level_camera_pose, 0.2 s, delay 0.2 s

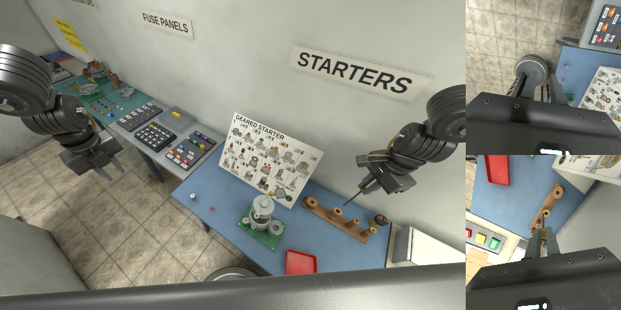R 410 485 257, 0 100 0, -15 0 99, 12. L -342 424 274, 0 100 0, 65 0 76, 26. Base. Camera 780, 0 78 63, 100 0 0
R602621314500600500485500599012 L415606318500600500565500576026 B500500500

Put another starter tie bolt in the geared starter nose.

R579613317500600500455499589007 L414606318500600500565500576026
